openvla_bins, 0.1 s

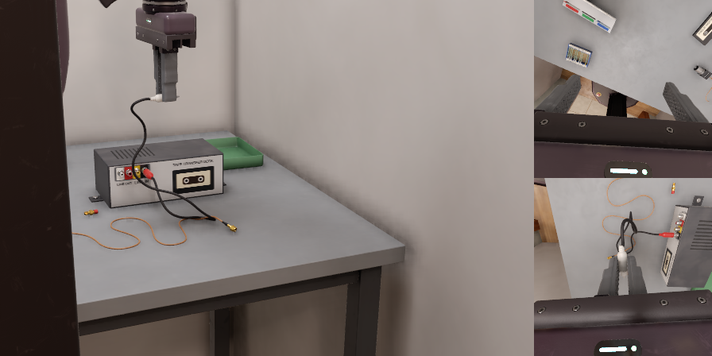R -152 -129 1150, -2 95 32, -53 -28 80, 11. L -661 -179 899, -2 95 31, 69 -22 69, 110. Base. Camera 1265, 2 -95 -31

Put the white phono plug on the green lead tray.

128 128 129 128 128 128 0 128 128 129 128 128 128 255 136 112 134
